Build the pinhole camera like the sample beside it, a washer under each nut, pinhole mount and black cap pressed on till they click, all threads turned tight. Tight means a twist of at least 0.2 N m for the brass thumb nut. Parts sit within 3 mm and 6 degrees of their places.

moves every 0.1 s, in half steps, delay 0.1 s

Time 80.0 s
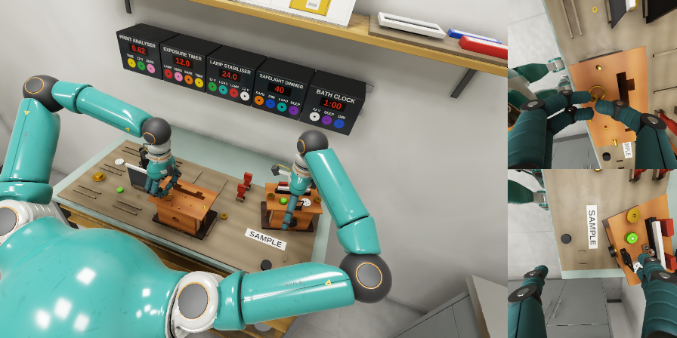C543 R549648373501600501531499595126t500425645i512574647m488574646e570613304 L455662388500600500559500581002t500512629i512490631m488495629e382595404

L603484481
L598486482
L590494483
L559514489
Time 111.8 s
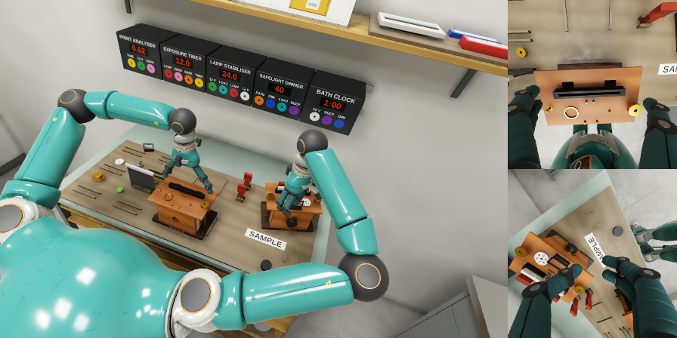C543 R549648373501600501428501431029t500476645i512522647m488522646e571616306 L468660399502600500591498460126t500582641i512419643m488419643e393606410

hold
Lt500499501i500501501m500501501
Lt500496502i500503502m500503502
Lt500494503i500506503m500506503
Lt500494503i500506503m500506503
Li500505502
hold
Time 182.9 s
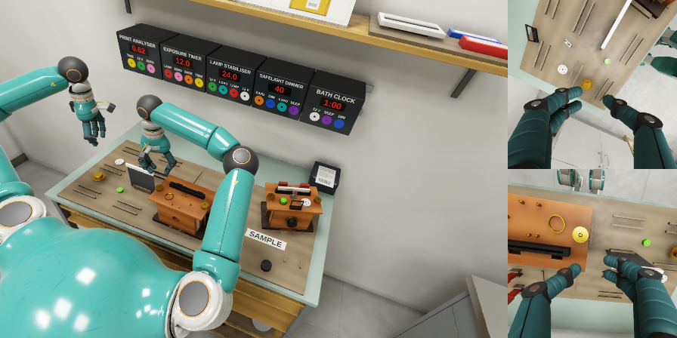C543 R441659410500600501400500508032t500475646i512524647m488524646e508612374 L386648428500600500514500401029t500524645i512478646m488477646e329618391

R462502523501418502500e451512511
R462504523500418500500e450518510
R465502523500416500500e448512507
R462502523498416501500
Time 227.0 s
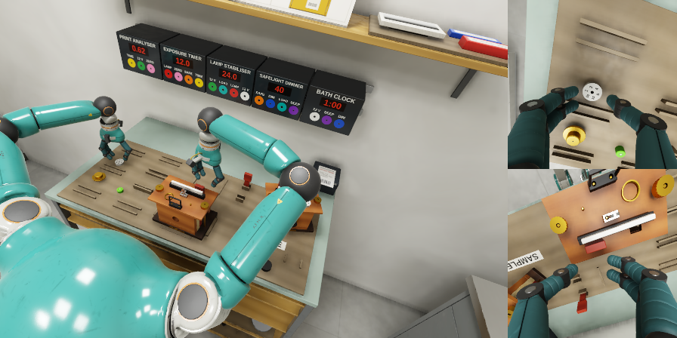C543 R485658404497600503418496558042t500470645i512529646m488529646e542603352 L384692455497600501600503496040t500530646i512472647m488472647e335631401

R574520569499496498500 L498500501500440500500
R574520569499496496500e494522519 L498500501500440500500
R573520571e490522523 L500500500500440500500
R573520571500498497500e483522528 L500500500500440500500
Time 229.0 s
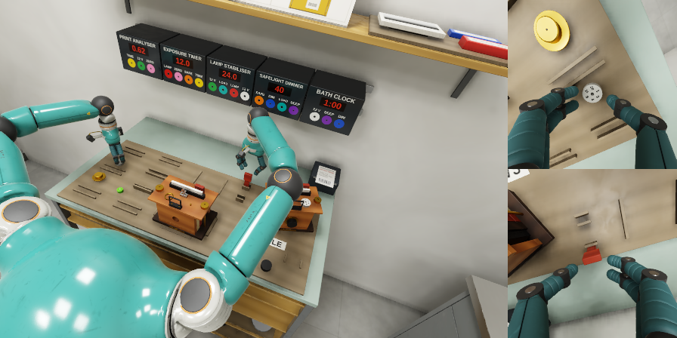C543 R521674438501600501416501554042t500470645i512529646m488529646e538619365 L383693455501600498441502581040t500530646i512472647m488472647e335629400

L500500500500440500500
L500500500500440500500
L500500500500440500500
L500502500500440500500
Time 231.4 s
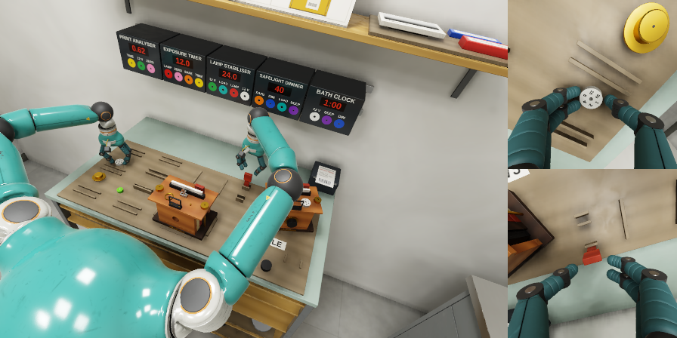C543 R521674438501600501416501554042t500470645i512529646m488529646e538619364 L383698455502600501401502485032t500525646i512476647m488476647e333630399

Lt500496499i500502500m500502500
Lt500493498i500505499m500504499
Lt500489496i500507497m500507497
Lt500489496i500508497m500508497
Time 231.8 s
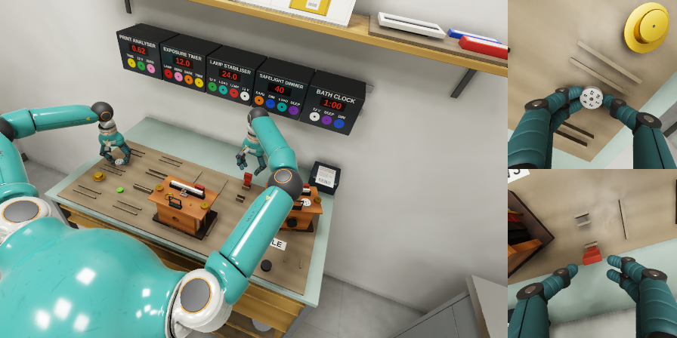C543 R521674438501600501416501554042t500470645i512529646m488529646e538619364 L383698455502600501401502485028t500523646i512478647m488478647e333630399

Lt500489496i500509497m500509497
Lm500508498
L503484498
L510458493500504500500
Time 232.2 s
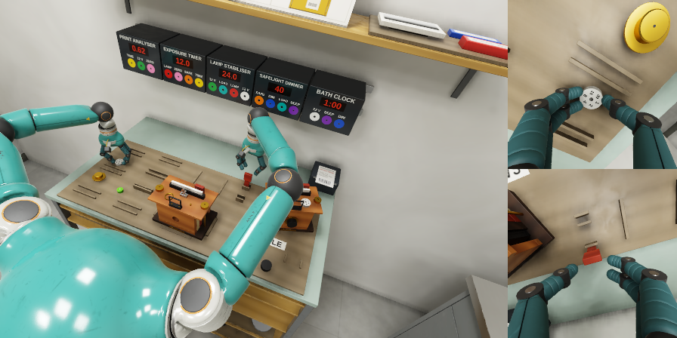C543 R521674438501600501416501554042t500470645i512529646m488529646e538619364 L383698455502600501401502485026t500522645i512478646m488479646e333630399

L529442478500514500500e507476500
L557444455498528501500
L575450439498538501500
L581454435500542500500
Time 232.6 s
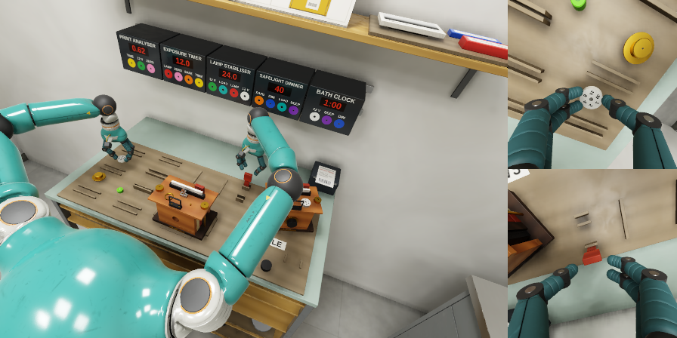C543 R521674438501600501416501554042t500470645i512529646m488529646e538619364 L391687449502600500400502499026t500522645i512478646m488479646e334626399

L581454435500542500500
L581454435499540498500
L581456435497540500500
L581456435498540501500e547476523
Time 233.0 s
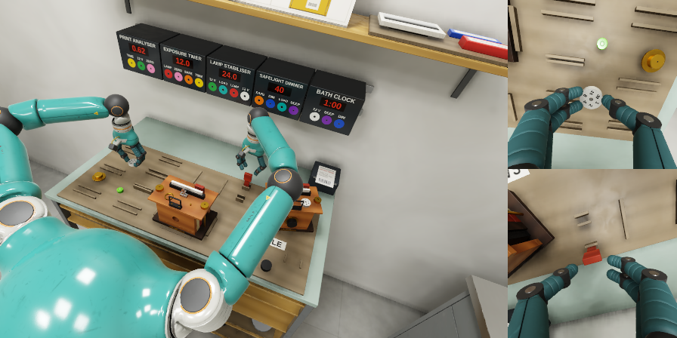C543 R521674438501600501416501554042t500470645i512529646m488529646e538619364 L409677435502600500404502529026t500522645i512478646m488479646e340623402

L581456435500540500500
L581454435500542500500
L581456435499542498500
L582456436499540498500
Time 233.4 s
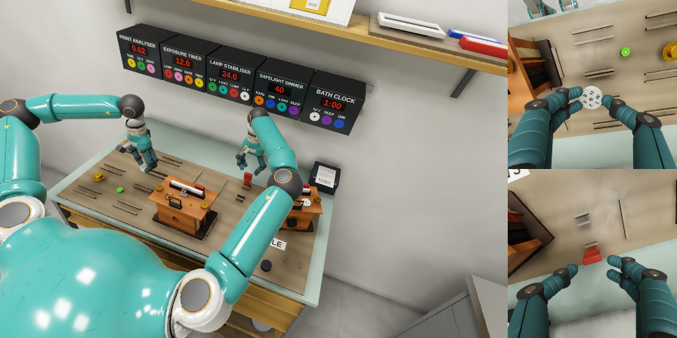C543 R521674438501600501416501554042t500470645i512529646m488529646e538619364 L427667421502600499418502557026t500522645i512478646m488479646e351618407

L581456435500540500500
L581454435500540500500e583468511
L581454435499540498500e586468505
L581456435497540500500e590470500
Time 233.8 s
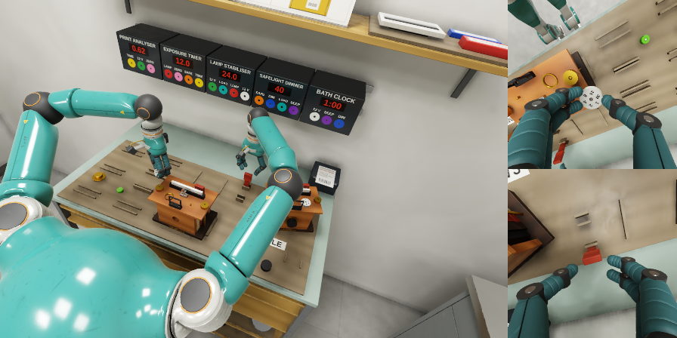C543 R521674438501600501416501554042t500470645i512529646m488529646e538619364 L444657407501600499439502579026t500522645i512478646m488479646e368612411

L581458435500542500500
L582458436500542500500
L579472439499538498500
L571502445499534498500
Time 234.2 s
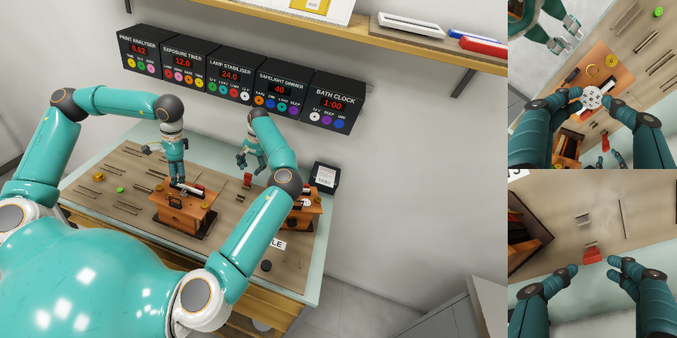C543 R521674438501600501416501554042t500470645i512529646m488529646e538619364 L462648393501600498466502594026t500522645i512478646m488479646e388606410

L555532457500528500500
L532556473500518500500
L516566488499508498500
L505562496
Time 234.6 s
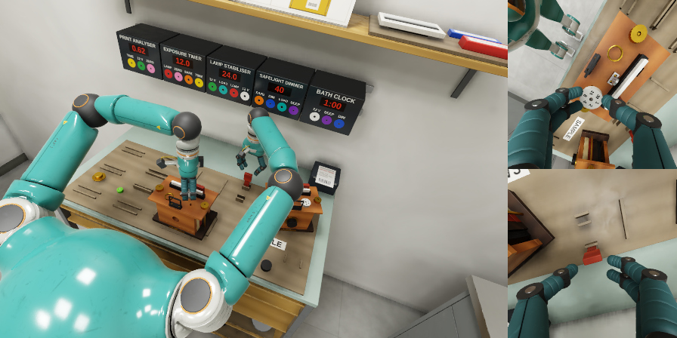C543 R521674438501600501416501554042t500470645i512529646m488529646e538619364 L472656385500600498483502598026t500522645i512478646m488479646e402608409

L500546500
hold
L500504500
hold
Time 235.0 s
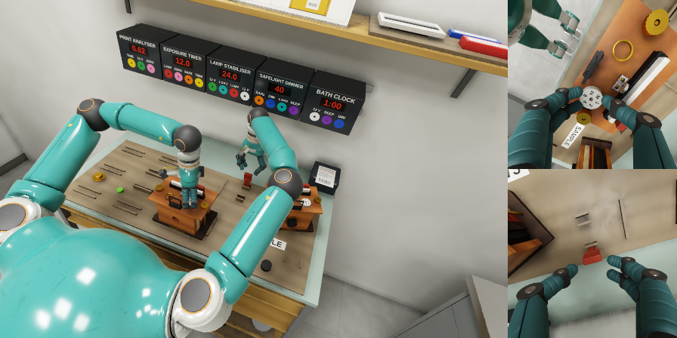C543 R521674438501600501416501554042t500470645i512529646m488529646e538619364 L472664384501600497483503599026t500522645i512478646m488479646e403613411

hold
R500516500 L500504503500498500500
R500532500 L500508503500496500500
R501536502 L501510502
R501526502500498500500 L500510500
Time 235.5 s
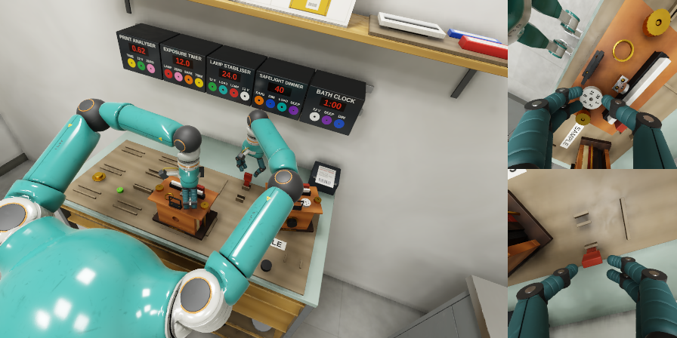C543 R521677438501600501416501554042t500470645i512529646m488529646e539621365 L472665385501600497482503598026t500522645i512478646m488479646e402613411

R500512500 L499510498
R499504498 L500510500
L500508500
L500508500
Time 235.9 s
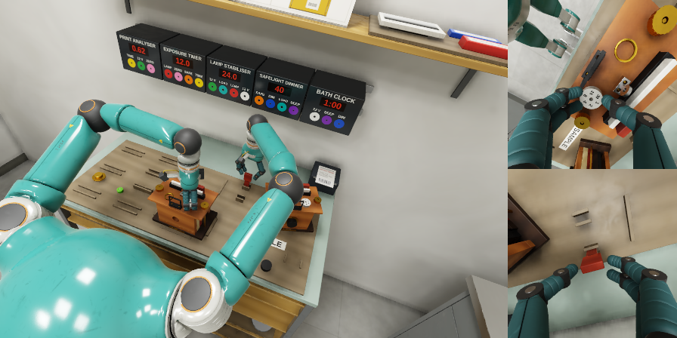C543 R521681438501600501416501554042t500470645i512529646m488529646e539622365 L472667385501600497481503598026t500522645i512478646m488479646e403614411

hold
hold
Rt500504500i500496500m500497500 Lt500493498i500507498m500507498
Ri500495500m500496500 Lt500498499i500502499m500502499
Rt500504500 L500502500t500501500i500499500m500499500
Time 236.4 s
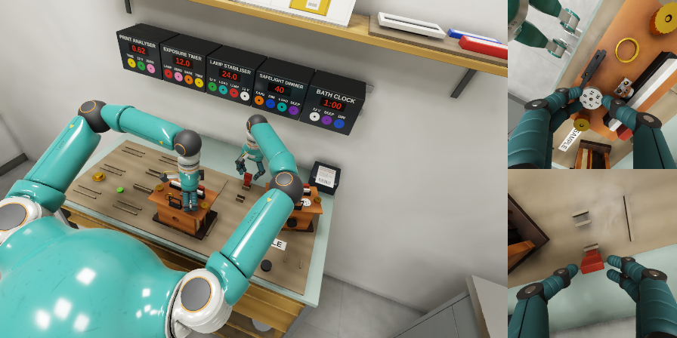C543 R521681438501600501416501554041t500471645i512529646m488528646e539622365 L472668385501600497481503598026t500522645i512478646m488479646e403615412

Rt500504500i500495500m500496500 Lt500502500i500498500m500498500
Rt500504500i500495500m500496500 Lt500502500i500498500m500498500
Rt500504500i500495500m500496500 Lt500502500i500498500m500498500
Rt500504500i500495500m500496500
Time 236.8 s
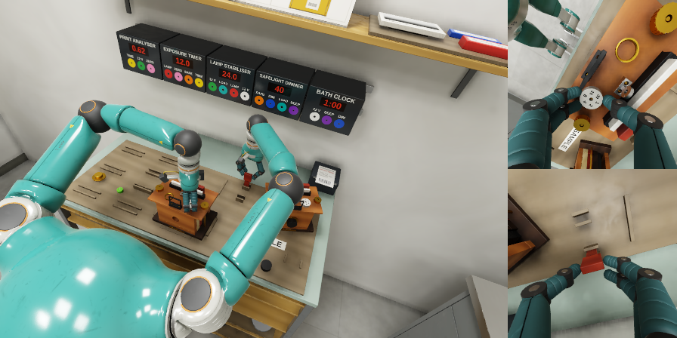C543 R521681438501600501416501554030t500476645i512523646m488523646e539622365 L472668384501600497481503598030t500523645i512476646m488477646e403615412

Rt500499500i500501500m500496500
Ri500501500m500496501 Lt500502501
Rm500496501
Rm500496500
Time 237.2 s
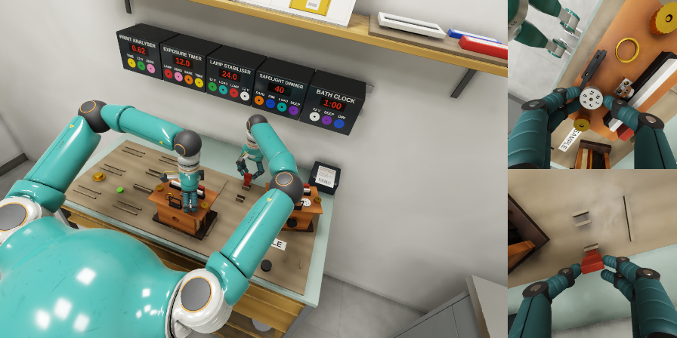C543 R521681438501600501416501554028t500476646i512523647m488519646e539622365 L472668384501600497481503598031t500524645i512475646m488475646e403615412

Rm500494500 Lt500503501
Rm500494500
Rm500495500
Rm500494500
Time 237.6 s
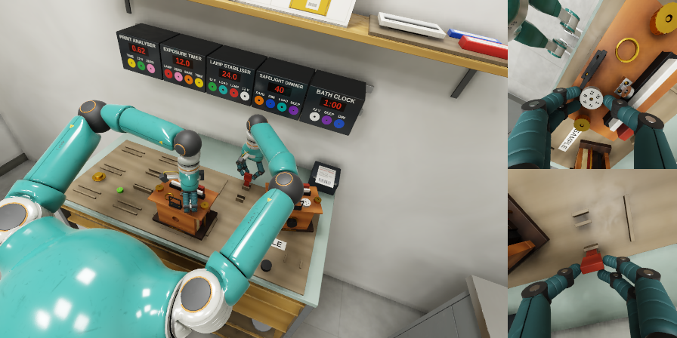C543 R521681438501600501416501554026t500476645i512523647m488514647e539622365 L472668384501600497481503598032t500524645i512475646m488475646e403615412

Rm500494500
Rm500494500 Lt500503500
Rt500502500i500497499m500498499
Rt500506499i500494499m500497498
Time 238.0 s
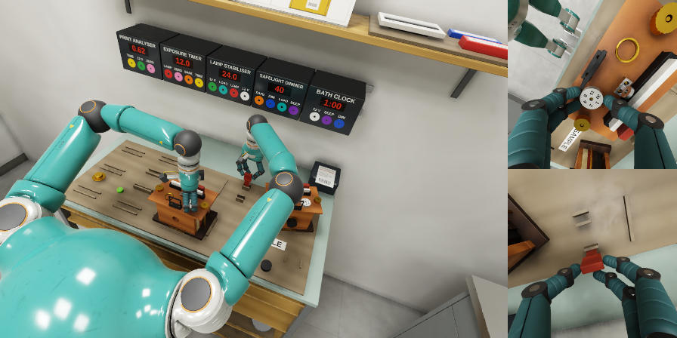C543 R521681438501600501416501554022t500476645i512523647m488507647e539622365 L472668384501600497481503598032t500525645i512475646m488475646e403615412

Rt500505500m500498500
Rt500502500i500498500m500498500
Rt500504499i500495499m500496499 Lt500502501
Rt500508497i500492497m500494497
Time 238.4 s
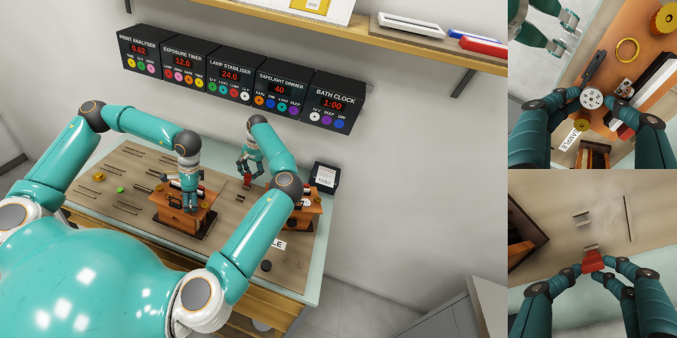C543 R521681438501600501416501554019t500478646i512522647m488505646e539622365 L472668384501600497481503598033t500526645i512475646m488475646e403615412

hold
Rt500509497i500490497m500495498 L501496502
L500472500t500501501
R500496500i500489497 L500444500
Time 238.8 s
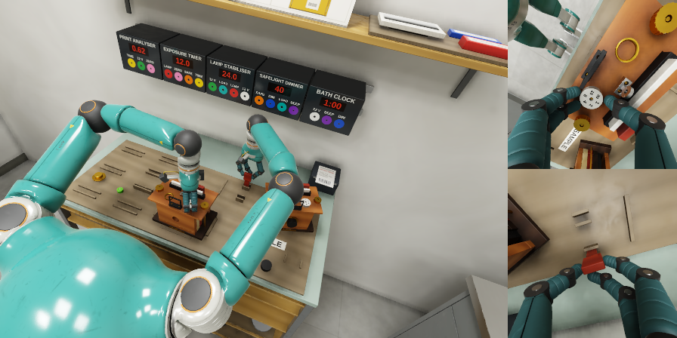C543 R521681438501600501416501554014t500479645i512522647m488499644e539622365 L472668385501600497481503598034t500526645i512475646m488475646e403615412

R500474500 L497424500t500499500
R495450496 L494416502500502500500m500499500
R469440486 L477418510500508500500
R445442473e493458488 L456432521500514500500
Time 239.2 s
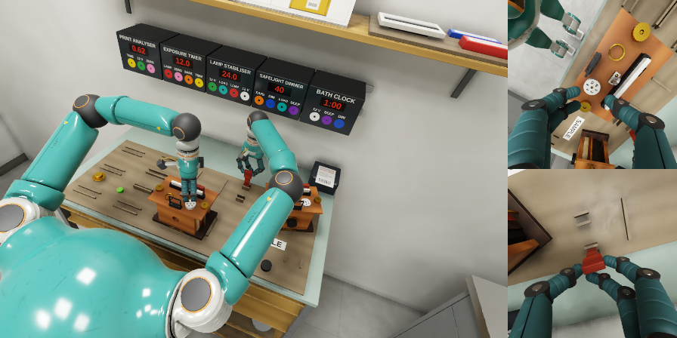C543 R520676437501600501416501554013t500480645i512523647m488497643e539620364 L472653385501600497482503598034t500526646i512475646m488475646e402608409

R428450464 L431470531500520500500
R420454460500502500500 L414508539498526501500
R418458457 L408534541498528501500
R418456457 L408542541501528502500
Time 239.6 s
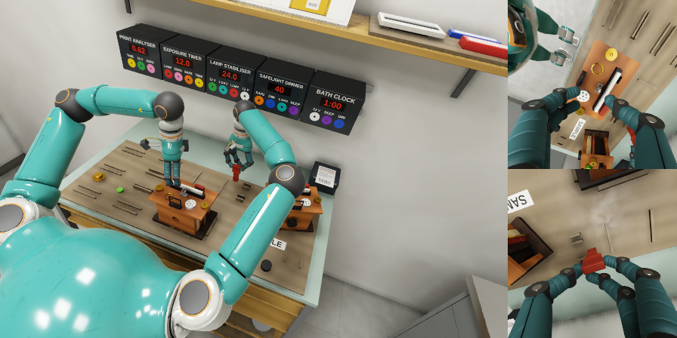C543 R506665430501600501416500554013t500480645i512523647m488497643e537612362 L458646391501600497496503600034t500526646i512475646m488475646e389607411

R418456457e476464495 L410546540501528502500
R418456457 L411546541498528501500e404538499
R416456458 L411546541498528501500e403534490
R416456458500502500500 L409546543500528500500
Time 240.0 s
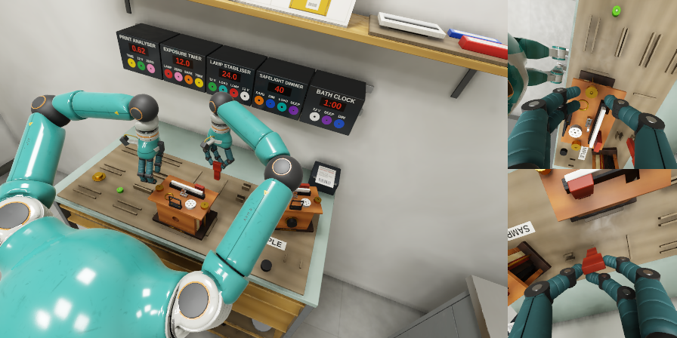C543 R489655421501600501416500555013t500480645i512523647m488497643e533605361 L439655400499600497517503598034t500526646i512475646m488475646e368616413

R418456457 L411546541500528500500
R418458457 L410546540498528501500
R420460460498500501500 L411544541500528500500
R428470464 L413548540500526500500
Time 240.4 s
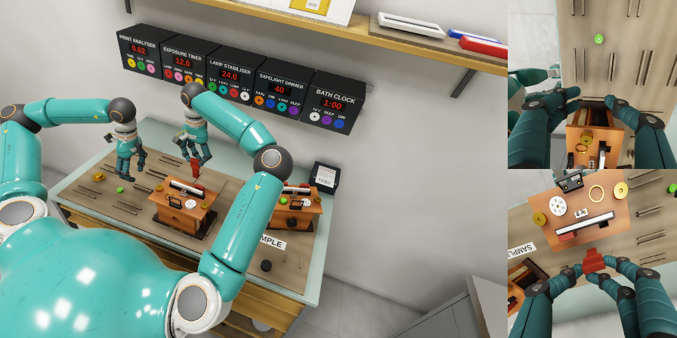C543 R470646412501600502417500555013t500480645i512523647m488497643e525598361 L419665408499600496537504593034t500526646i512475646m488475646e348624407

R451498474e474486502 L423554535501524502500
R478524487 L439562528501520502500
R496524498 L457568519500514500500
R501510502 L472570513500508500500
